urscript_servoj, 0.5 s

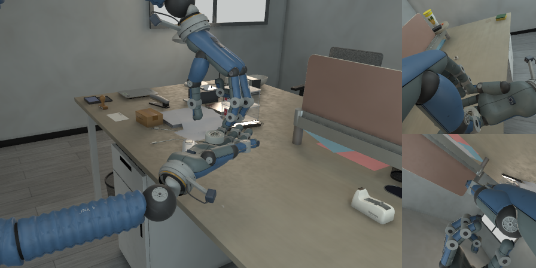R joints 54 -15 141 43 144 38 -112, 835 332 351, 17 49 86, 25 82 -51, 45, tips 92 165 119, 46 229 154, 7 244 163, -30 231 155. L joints 144 -2 -18 84 -131 40 128, 799 331 321, -6 -9 -99, -98 19 5, 64, tips 26 -30 198, 42 -120 200, 11 -120 200, -18 -65 107. Torso joints 179. Camera 968 -557 625, -21 91 -37, 97 23 2
servoj([0.9440, -0.2580, 2.4584, 0.7503, 2.5201, 0.6690, -1.9551]) # right
rq_move(180) # right
set_thumb([0.092, 0.165, 0.119]) # right
set_index([0.046, 0.229, 0.154]) # right
set_middle([0.007, 0.244, 0.163]) # right
set_ring([-0.030, 0.231, 0.155]) # right
servoj([2.5157, -0.0398, -0.3188, 1.4631, -2.2890, 0.6917, 2.2346]) # left
rq_move(149) # left
set_thumb([0.026, -0.030, 0.198]) # left
set_index([0.042, -0.120, 0.200]) # left
set_middle([0.011, -0.120, 0.200]) # left
set_ring([-0.018, -0.065, 0.107]) # left
set_torso([0.179])

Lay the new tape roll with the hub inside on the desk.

servoj([0.9440, -0.2577, 2.4568, 0.7517, 2.5193, 0.6661, -1.9527]) # right
servoj([2.4934, -0.1112, -0.3466, 1.4953, -2.3216, 0.5942, 2.2141]) # left
set_thumb([0.026, -0.031, 0.198]) # left
set_index([0.042, -0.119, 0.200]) # left
set_ring([-0.018, -0.065, 0.106]) # left
